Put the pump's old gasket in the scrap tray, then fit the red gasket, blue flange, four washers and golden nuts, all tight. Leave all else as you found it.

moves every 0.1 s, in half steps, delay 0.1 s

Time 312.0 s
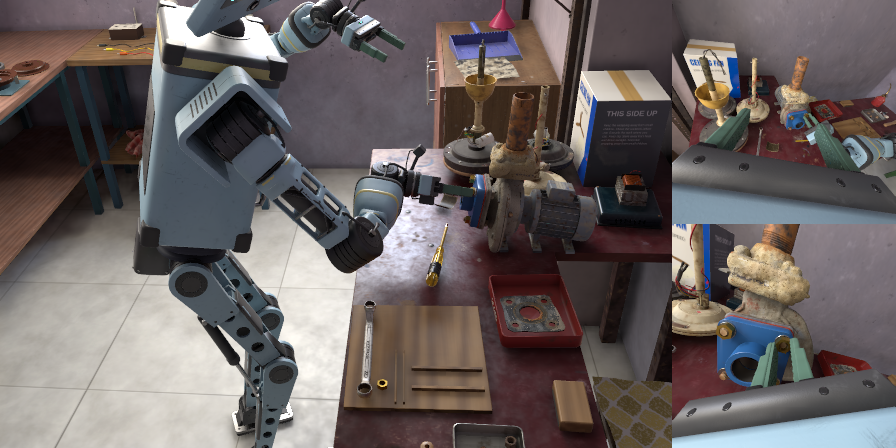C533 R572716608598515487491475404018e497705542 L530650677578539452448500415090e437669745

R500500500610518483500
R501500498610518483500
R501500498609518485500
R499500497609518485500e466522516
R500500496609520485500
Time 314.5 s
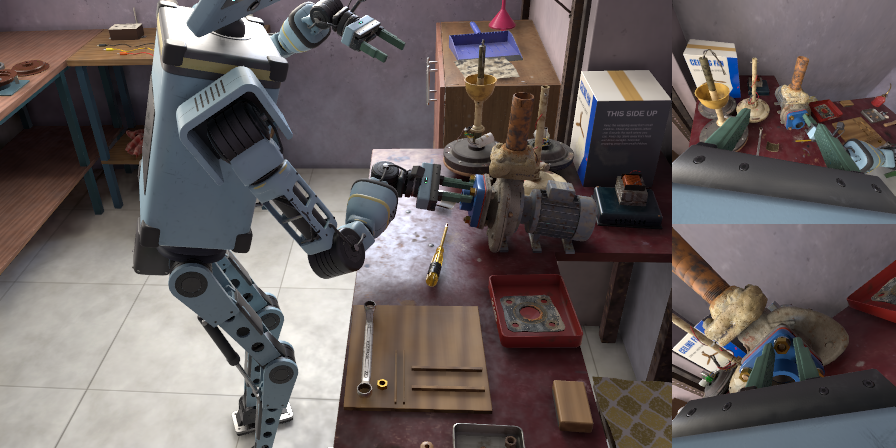C533 R572715608598515487484524404027e490710544 L530650677578539452448500415090e437669745

R500500500390482517500e541470484
R501500498392482517500
R501498498397484515500
R498500499406486514500
R500500500441490509500
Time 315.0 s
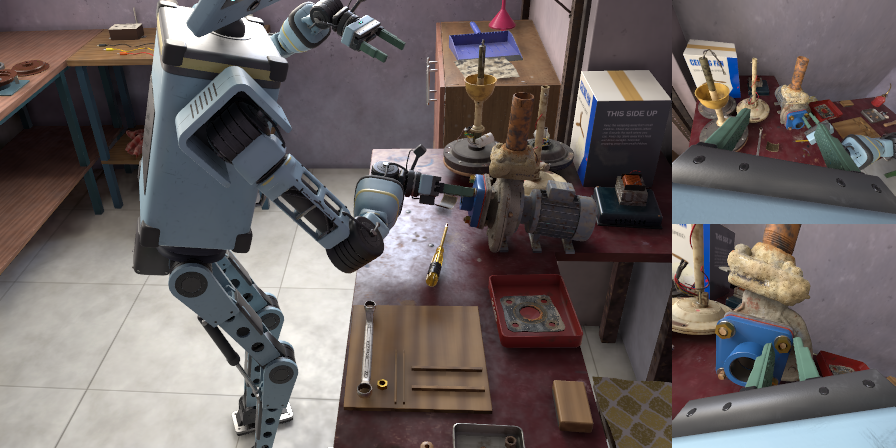C533 R572715608598515486500432426027e500702541 L530650677578539452448500415090e437669745

hold
hold
R500500500502500501487
hold
hold
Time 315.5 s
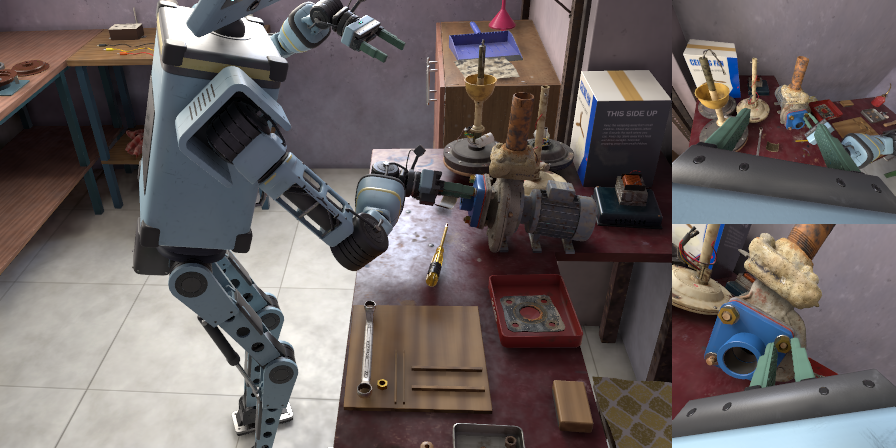C533 R572715608598515487503426433019e501701540 L530650677578539452448500415090e437669745

hold
hold
R500500500500500500495
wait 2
R500500500519504497500
R500500500542506493500
R500500500571510489500
R500500500593516487500
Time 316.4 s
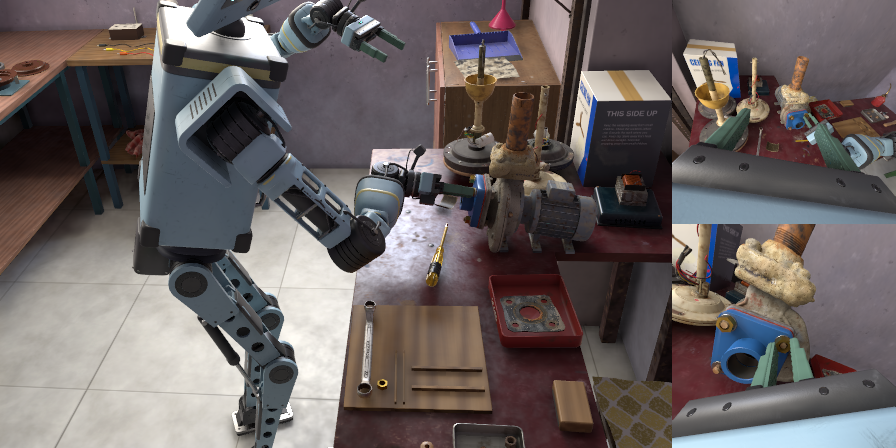C533 R572716608598515487497449414018e498704541 L530650677578539452448500415090e437669745

R500500500607518486500
R500500500609518485500e467524513
R501500498610518483500
R501500498610518483500
R500500496609518485500
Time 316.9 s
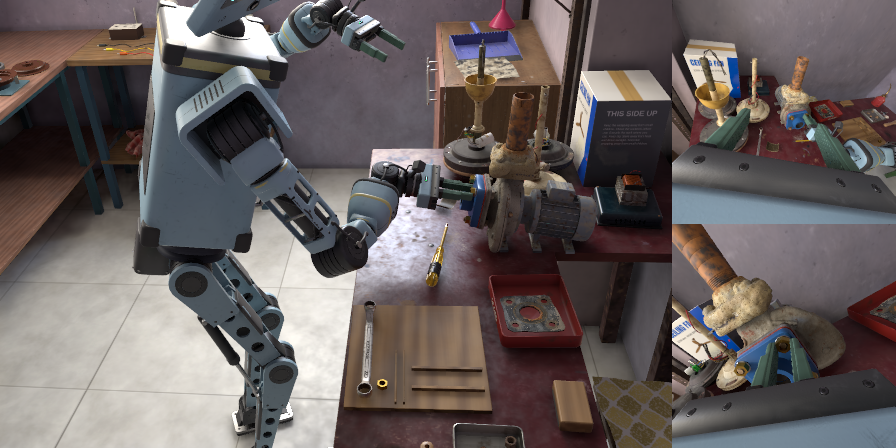C533 R573715609598514488482547413018e488711545 L530650677578539452448500415090e437669745

R500500496609520485500
R500500496609520485500
R500500494609520485500e467516519
R498502493608520487500
R498502493607520486500
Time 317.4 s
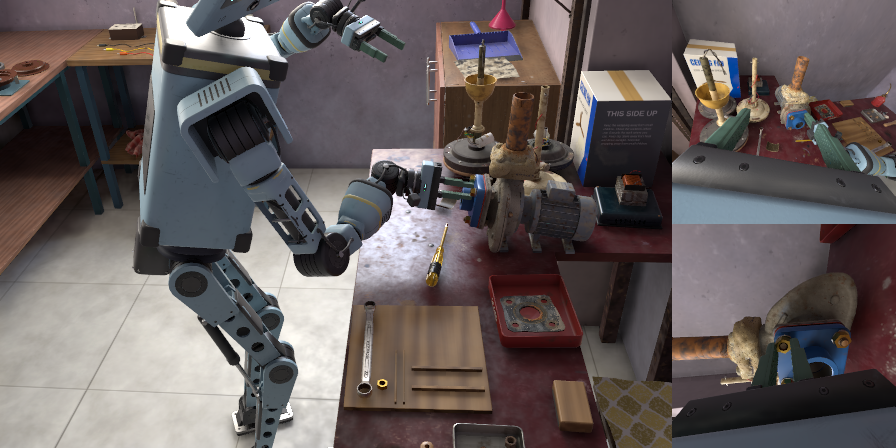C533 R573715609598514487487599509018e478716551 L530650677578539452448500415090e437669745

R499502491605518486500
R499504491595518488500
R499506491565514493500
R498506493531508497510
R498506493495500502509
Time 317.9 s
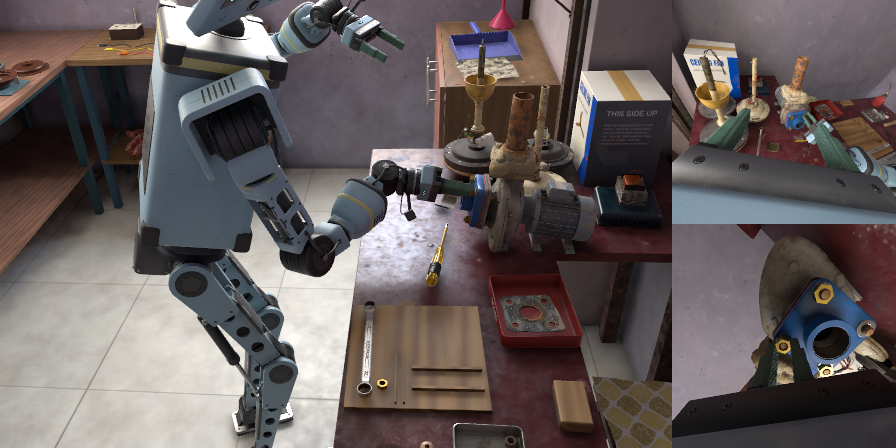C533 R573715609598514486498577564025e471719556 L530650677578539452448500415090e437669745

R499502497461494506500e517496485
R500498500426490512500
R499500502403486516500
R499500502395484516500
R500502500391482515500
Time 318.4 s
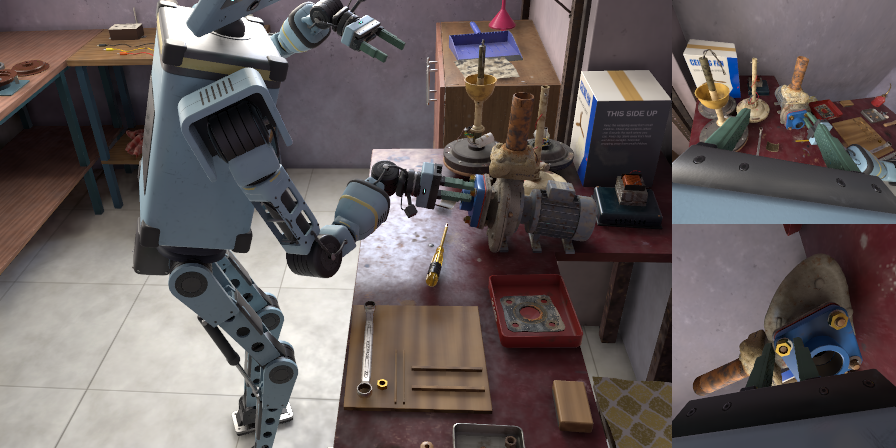C533 R573715608598514486485599500027e478717551 L530650677578539452448500415090e437669745

R502502501390482517500e541482473
R502500501390482517500
R500500500391482515500
R498500499391482515500
R501500498390484517500
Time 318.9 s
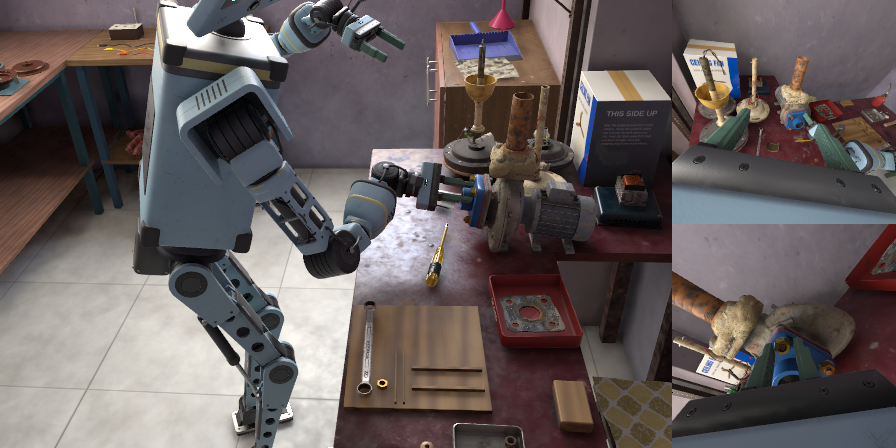C533 R572715608598514487482548414027e488712545 L530650677578539452448500415090e437669745

R501500498390484517500e541472484
R500500500393482516500
R500500500393482516500
R500500500395484516500
R500500500404486514500
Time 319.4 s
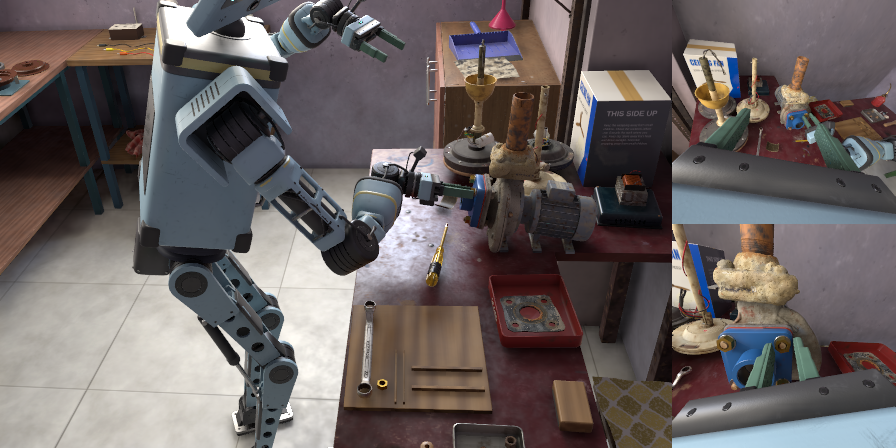C533 R572715608598515487496450413027e498704541 L530650677578539452448500415090e437669745

R501500498432490509500
R501500498465494506487
R499500502506500500500
R499500502541506495500
R499500502573512490500
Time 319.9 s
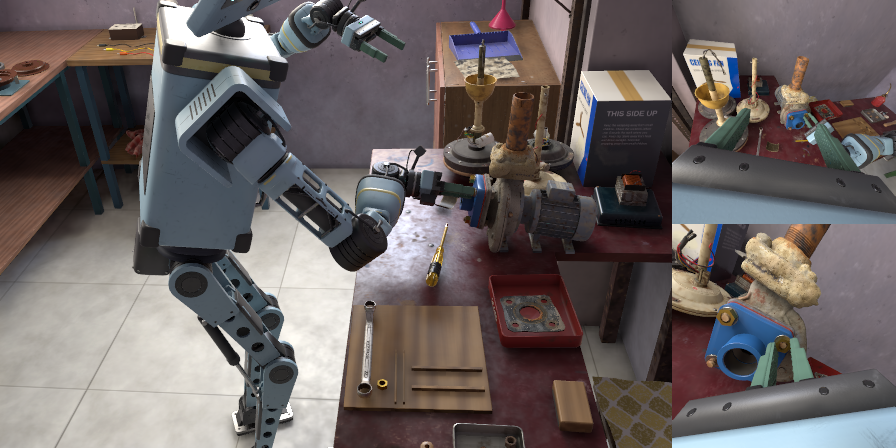C533 R573716608598515487500435424019e499703541 L530650677578539452448500415090e437669745

R499500502596516486500e471524508
R500500500607516484495
R500498500610518483500
R500498500610518483500
R499498497610518483500
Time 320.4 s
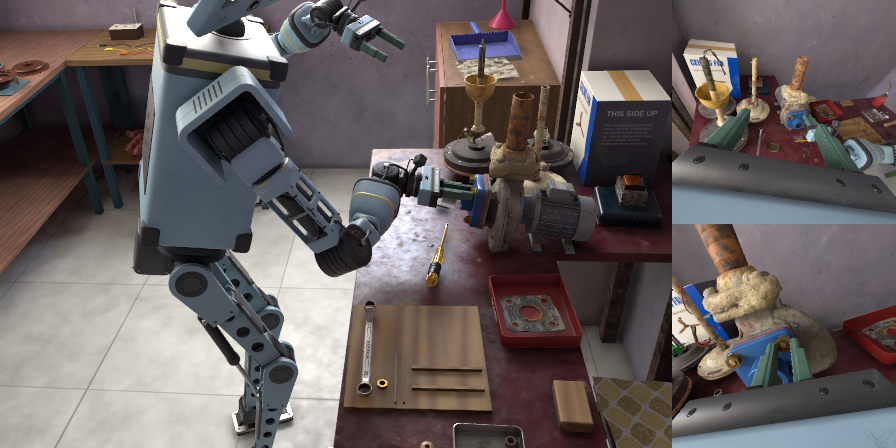C533 R573716609598515487484526405018e490710544 L530650677578539452448500415090e437669745

R500498496609518485500
R500498496609520485500e465520518
R500498494609520485500
R498500493609520485500
R498500493609520485500
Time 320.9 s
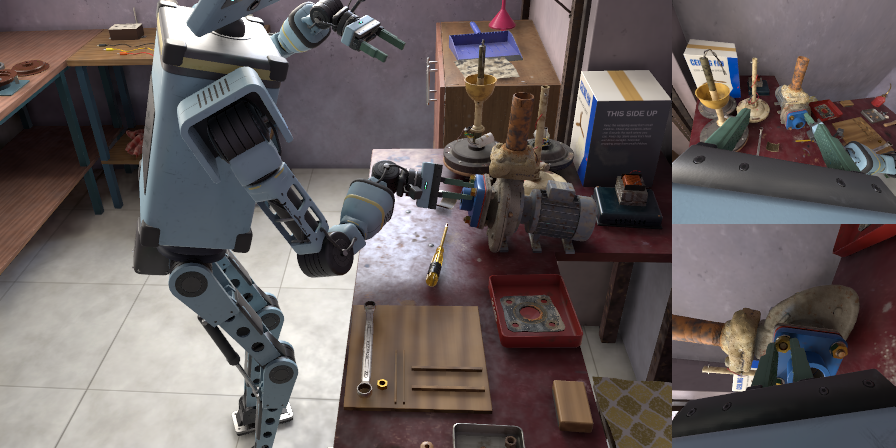C533 R573715609598514488483596477018e480715550 L530650677578539452448500415090e437669745

R499502491607520484500
R497502490605520486500e468512522
R497504490597518489500e473508519
R497506490569514493500
R497506490535508499510
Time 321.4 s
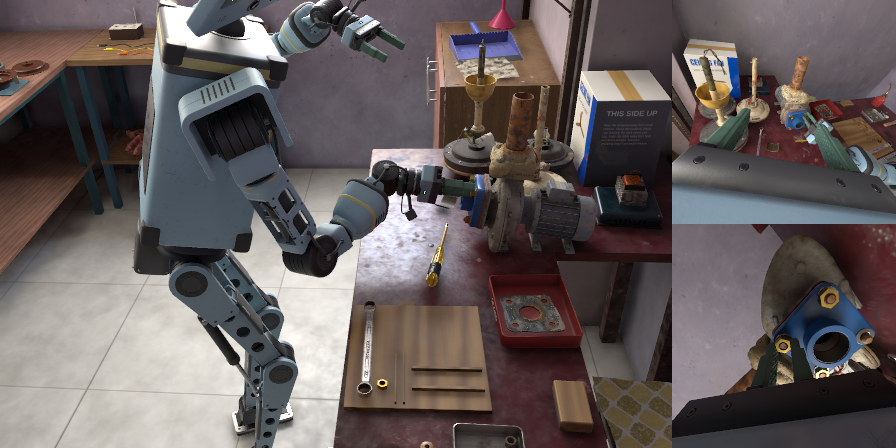C533 R573714609598513488497579561018e473718555 L530650677578539452448500415090e437669745

R497508490490502504509
R499500497450494508500
R501500503418488513500
R501500503399484516500
R500502500391482515500e539486472
